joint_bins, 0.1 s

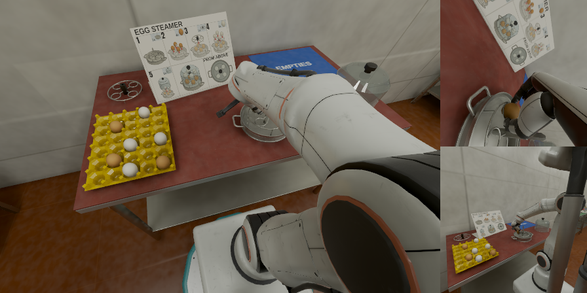R joints 7 -16 133 -60 28 16, 527 -157 72, 6 -53 -85, 100 1 6, 24, tips 20 35 176, 22 97 178, 9 64 89, -14 61 79, -31 59 72. Torso joints 308. Base. Camera 12 136 566, 58 -16 -80, -27 -96 0

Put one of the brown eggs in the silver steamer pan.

128 128 128 128 128 128 49 128 127 128 128 128 128 128 128 128 128 128 128 128 128 128 128 128 128 128
